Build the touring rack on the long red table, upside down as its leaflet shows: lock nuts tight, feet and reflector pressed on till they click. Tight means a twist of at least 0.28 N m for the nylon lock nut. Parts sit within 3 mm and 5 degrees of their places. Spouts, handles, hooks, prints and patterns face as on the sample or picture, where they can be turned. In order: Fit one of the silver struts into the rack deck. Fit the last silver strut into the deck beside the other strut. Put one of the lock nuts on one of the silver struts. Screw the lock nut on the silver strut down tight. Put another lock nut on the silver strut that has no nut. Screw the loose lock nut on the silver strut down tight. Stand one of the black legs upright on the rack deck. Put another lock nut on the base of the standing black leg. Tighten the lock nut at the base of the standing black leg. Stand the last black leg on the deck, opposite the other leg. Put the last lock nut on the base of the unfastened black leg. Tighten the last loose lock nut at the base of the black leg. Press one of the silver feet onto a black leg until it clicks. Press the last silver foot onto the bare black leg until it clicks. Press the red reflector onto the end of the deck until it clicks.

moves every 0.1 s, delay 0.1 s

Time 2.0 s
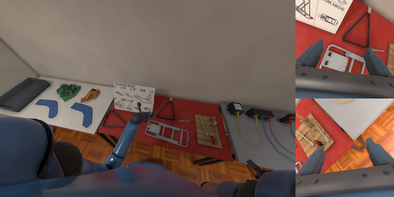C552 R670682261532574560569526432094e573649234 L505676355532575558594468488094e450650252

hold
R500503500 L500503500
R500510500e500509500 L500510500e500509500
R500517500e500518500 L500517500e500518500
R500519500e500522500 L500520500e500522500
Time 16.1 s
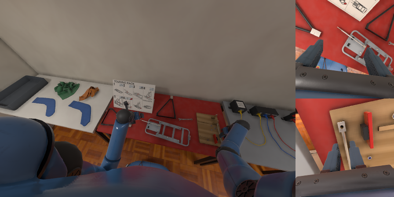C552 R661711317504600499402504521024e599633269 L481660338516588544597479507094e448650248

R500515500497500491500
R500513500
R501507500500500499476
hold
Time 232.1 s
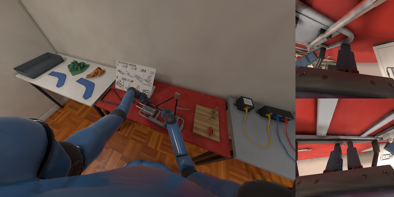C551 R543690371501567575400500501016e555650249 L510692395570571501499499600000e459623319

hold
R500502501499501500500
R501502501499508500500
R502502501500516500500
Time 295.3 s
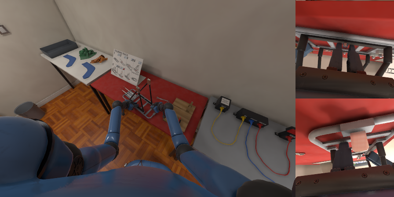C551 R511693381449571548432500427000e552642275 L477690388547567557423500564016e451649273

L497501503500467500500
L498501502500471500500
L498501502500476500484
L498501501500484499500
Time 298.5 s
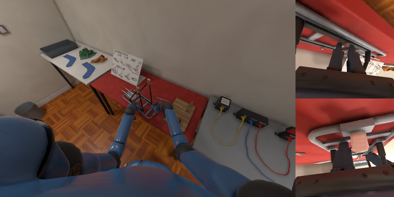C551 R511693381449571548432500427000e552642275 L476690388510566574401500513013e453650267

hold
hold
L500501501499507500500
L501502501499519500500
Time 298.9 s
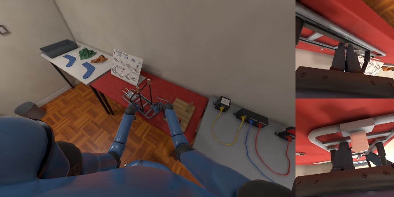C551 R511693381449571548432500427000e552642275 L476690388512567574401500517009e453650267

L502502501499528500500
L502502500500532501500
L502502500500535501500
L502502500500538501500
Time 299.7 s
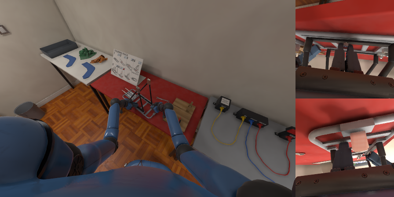C551 R511693381449571548432500427000e552642275 L478690386568566532457500590009e447644289

hold
hold
L499500502500500501510
L499500501500500500507
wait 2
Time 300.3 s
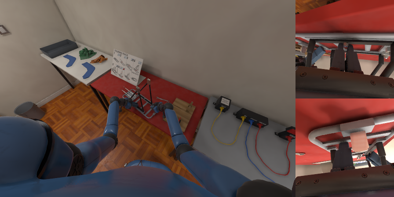C551 R511693381449571548432500427000e552642275 L478690386569566529461500592010e447643290

L500501502500499501500
L500502503500488501500
L500502503499475500500
L499502502499465500500
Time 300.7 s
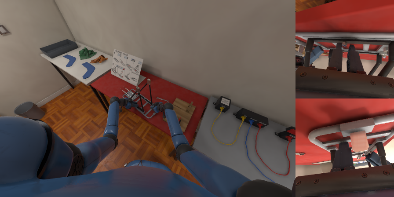C552 R511693381449571548432500427000e552642275 L478690387564567538449500586016e448646284

L498501503500460500500
L498501502501462500500
L498501502500466500500
L497501502500469499500
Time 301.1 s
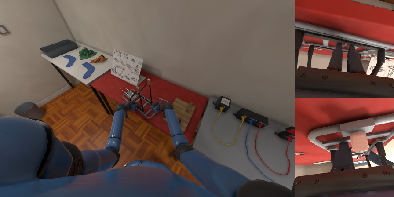C551 R511693382449571548432500427000e552642275 L477690388538567563414500552016e451649271

L497501502500473499500
L498501502500480500484
L499500502500490500500
L500501501500497500500
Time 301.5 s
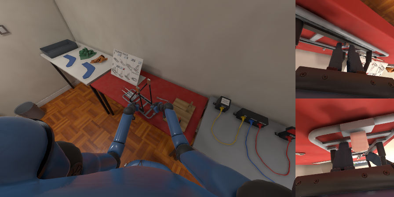C551 R511693381449571548432500427000e552642275 L476690388511567574401500515016e453650267

hold
hold
hold
L500502501499505500500
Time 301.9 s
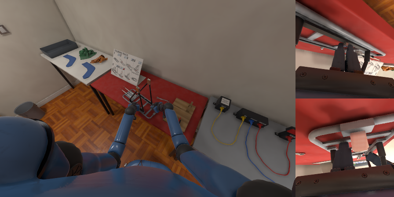C551 R511693381449571548432500427000e552642275 L476690388509566574401500512009e454650267

L501502501499517500500
L502502500499527500500
L502502500499532500500
L502502500500534500500
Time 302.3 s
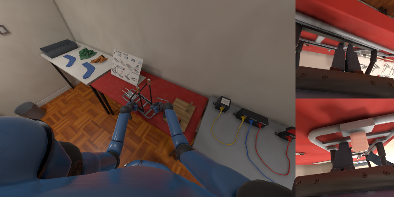C551 R511693381449571548432500427000e552642275 L477690388530567568408500540009e452650268

L502502499500537500500
L502502499500540501500
L501502499500536501500
L501501500500527500510
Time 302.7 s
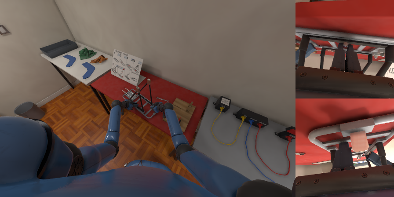C551 R511693381449571548432500427000e552642275 L478690387564567538449500586009e448645285

L500501500500515500507
hold
L499501501500501501500
hold
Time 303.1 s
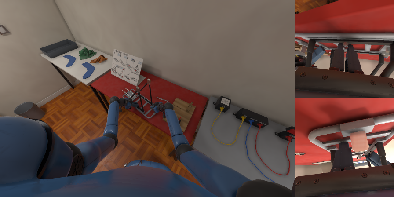C551 R511693381449571548432500427000e552642275 L478690386569566530461500592017e447643290

hold
hold
L500501503499490500500
L500501503499477500500
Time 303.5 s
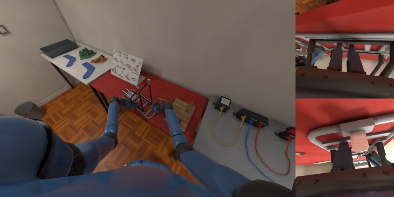C551 R511693381449571548432500427000e552642275 L478690387568567531459500591016e447643290

L499502502500467500500
L498502503500460500500
L497501503500461500500
L497501503500465500500
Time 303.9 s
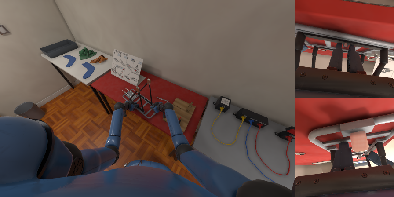C551 R511693382449571548432500427000e552642275 L477690388544567560419500559016e450648275

L498501503500468500500
L498501502500473500500
L498501501500479500484
L498501501500488499500
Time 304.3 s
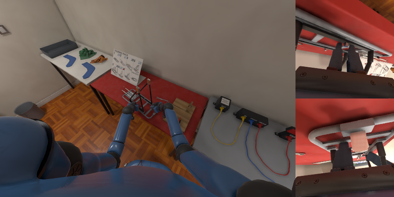C551 R511693381449571548432500427000e552642275 L476690388514567573402500519016e453650267

hold
L500501501500499500500
L500501501500502500500
L501502501499514500500
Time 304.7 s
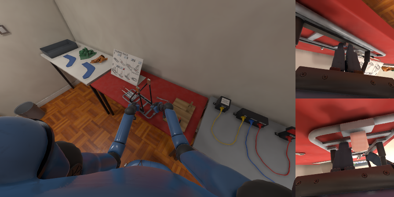C551 R511693381449571548432500427000e552642275 L476690388510567574401500514009e453650267

L502502501499525500500
L502502501500531500500
L502502500500534500500
L502502500500537501500
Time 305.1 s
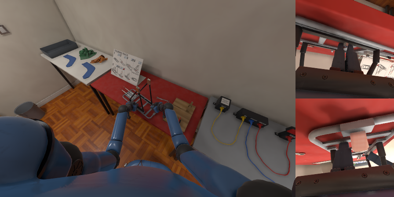C551 R511693381449571548432500427000e552642275 L477690388541567562416501555009e451649272

L502502500500540501500
L502501499500537500500
L501501500500529500510
L500501500500518500507
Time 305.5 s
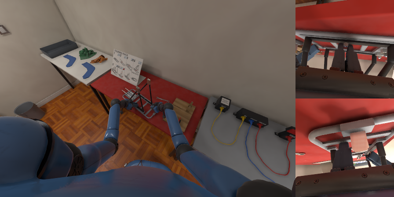C551 R511693381449571548432500427000e552642275 L478690386567567534455500589009e447644288

L500501501500508500500
hold
hold
hold
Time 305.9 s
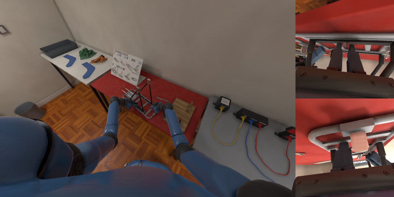C551 R511693381449571548432500427000e552642275 L478690387569567529461500592016e447643291

hold
hold
L500501502500487500500
L499501503499473501500
L498502502499464501500
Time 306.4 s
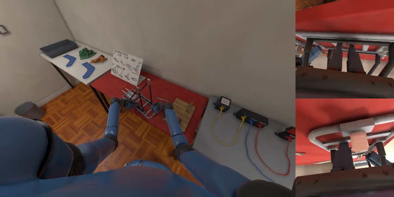C552 R511693381449571548432500427000e552642275 L478690387561567541444500583016e448646283

L498501503500460500500
L498501503500462500500
L497500503500465500500
L497500502501468500500
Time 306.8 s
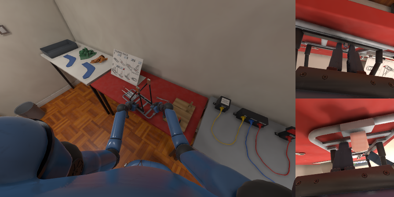C551 R511693382449571548432500427000e552642275 L477690388533568565411500546016e451649271

L498501501501473499500
L499501502500481499484
L499501502500491500500
hold
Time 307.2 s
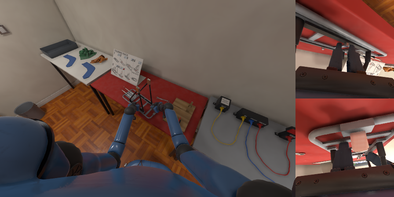C551 R511693381449571548432500427000e552642275 L476690388509567574401500512015e453650267

hold
hold
hold
L500502500499506500500
L501502500499518500500
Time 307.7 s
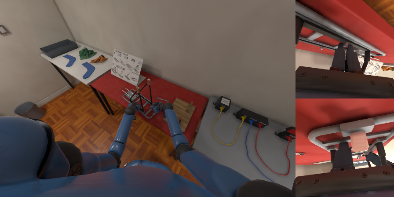C551 R511693381449571548432500427000e552642275 L476690388509567574401500512009e453650267

L502502500499527500500
L502502499499532500500
L502502499499535500500
L502503499499538501500
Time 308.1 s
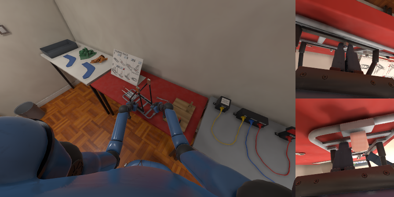C551 R511693381449571548432500427000e552642275 L477690388539567563415500552009e451649272

L502502499500540501500
L501502499500535500500
L500501499500526500510
L500501500500515500507
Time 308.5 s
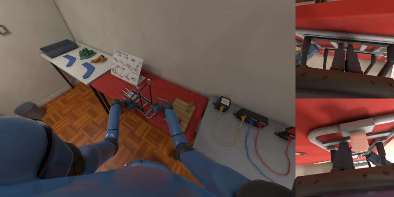C551 R511693381449571548432500427000e552642275 L478690387566567535453500588009e447644289

hold
hold
L500501501500498501500
L499501502500488501500
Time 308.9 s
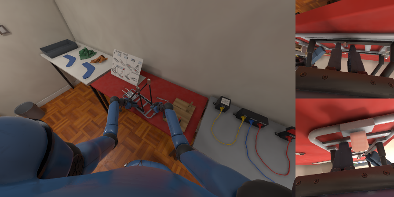C551 R511693381449571548432500427000e552642275 L478690386569567529461500592019e447643291

L499501503500476500500
L499502503500466500500
L498502503500461500500
L497501503500461500500
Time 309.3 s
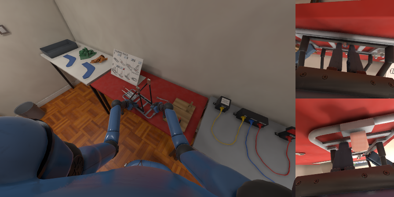C551 R511693381449571548432500427000e552642275 L477690387555567549434500575016e450647279

L497500503500464500500
L498500503500468499500
L498501502500473499500
L498501501500480500484
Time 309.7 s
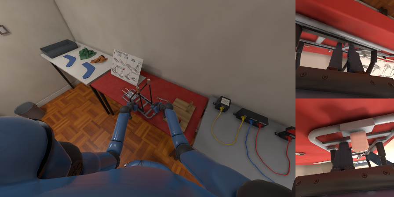C551 R511693381449571548432500427000e552642275 L476690388522567571405500530016e452650268

L499501501500490500500
hold
hold
hold
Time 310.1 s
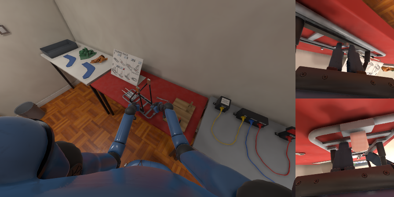C551 R511693381449571548432500427000e552642275 L476690388509567574401500512010e453650267

hold
L500501501500505500500
L501502501499516500500
L502502501499527500500
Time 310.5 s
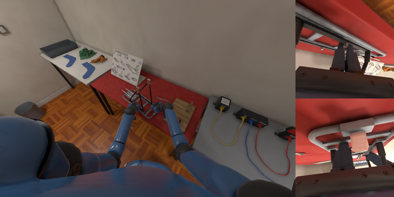C551 R511693381449571548432500427000e552642275 L476690388514567573402500518009e453650267

L502502500500532500500
L502502500500534500500
L502502500500537501500
L502502499500541501500
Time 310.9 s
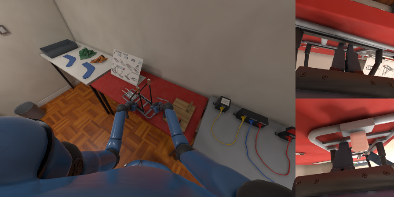C551 R511693381449571548432500427000e552642275 L477690387547567558422501562009e450648276

L502501499500536501500
L501501500500527500500
L500501500500516500500
hold
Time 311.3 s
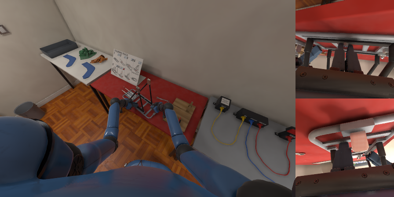C551 R511693381449571548432500427000e552642275 L478690386567567532456500590009e447644288

hold
L500501501500500500510
L500501501500500500507
hold
hold
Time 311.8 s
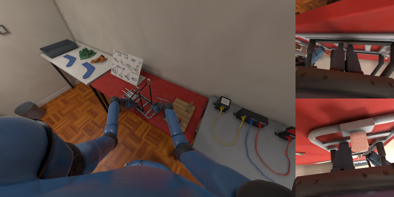C551 R511693381449571548432500427000e552642275 L478690386569567529461500592009e447643291

hold
L499501502500490501500
L499501503500477501500
L499502503500467500500
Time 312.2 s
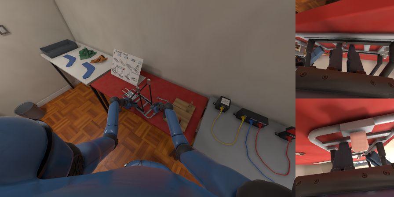C552 R511693381449571548432500427000e552642275 L478690387566567533455500589016e447644288

L498501503500460500500
L497501503500461500500
L498501503500464500500
L498501503500467499500
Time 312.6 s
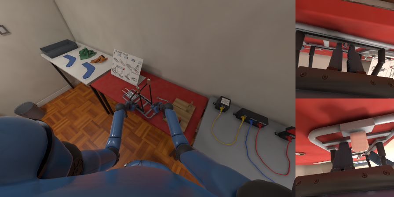C551 R511693382449571548432500427000e552642275 L477690388539568562416500554016e451649271

L498500502500472499500
L498500501500479500484
L498501501500489500500
hold
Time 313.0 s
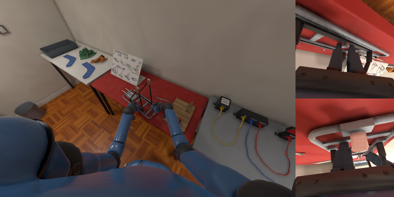C551 R511693381449571548432500427000e552642275 L476690388511567573401500515016e453650267

hold
L500501501
hold
L500501501500504500500
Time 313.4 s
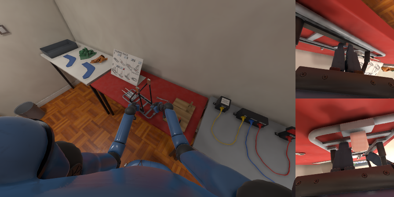C551 R511693381449571548432500427000e552642275 L476690388509567574401500512009e453650267

L501502501500515500500
L502502501499526500500
L502502500499532500500
L502502500500534500500
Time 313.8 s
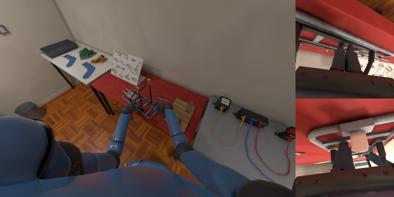C551 R511693381449571548432500427000e552642275 L477690388529567568408500539009e452649270

L502502500500537500500
L502502499500540501500
L502501499500536501500
L501501500500528500510
